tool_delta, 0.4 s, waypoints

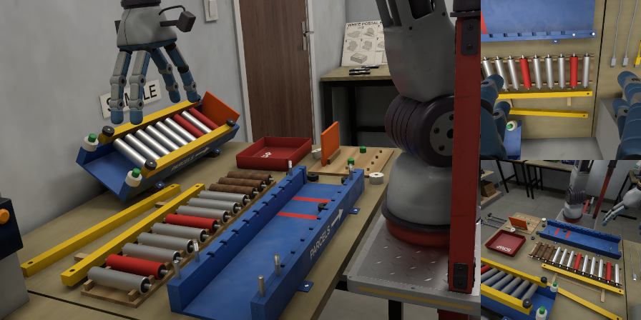R -147 133 757, 0 100 0, -47 0 -88, 126, tips 18 -74 147, 18 74 147, -18 74 147, -18 -74 147. Camera 434, -3 30 95, 99 10 0

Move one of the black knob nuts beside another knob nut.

R509486500
